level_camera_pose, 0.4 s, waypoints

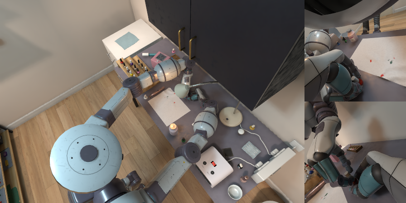R 69 1324 829, -86 45 25, 29 1 96, 11, tips 22 36 154, 23 80 155, 9 56 80. L 60 1286 836, -1 100 1, 11 -1 99, 18, tips 21 -39 153, 34 -77 154, 9 -77 154. Base. Camera 1339, -13 85 51, 99 16 0
R517831457414545525529501596011t500500500i500500500m500500500 L515822459499600501511499599018t500500500i500500500m500500500 B500500500

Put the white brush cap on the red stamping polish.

R517831457414545525529501596000t500507498i501492498 L514821459500600500435500576017i500499500
